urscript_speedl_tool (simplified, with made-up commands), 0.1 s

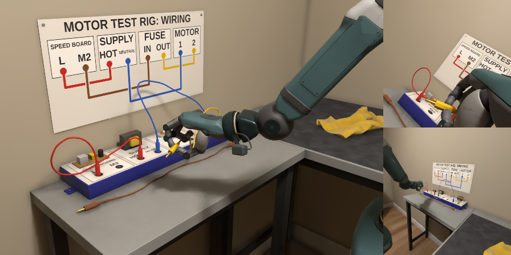R -43 335 746, -60 78 16, -69 -61 38, 0, tips 16 37 105, 18 58 108, 6 45 62. Base. Camera 459, 0 35 94, 100 0 0

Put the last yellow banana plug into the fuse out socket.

speedl(in_tool([-0.105, 0.078, -0.062, -0.29, -0.69, -0.62]), a=5)
rq_move(254)
set_thumb([0.000, 0.000, 0.000])
set_index([0.000, 0.000, 0.000])
set_middle([0.000, 0.000, 0.000])
set_base([0.000, 0.000, 0.00])
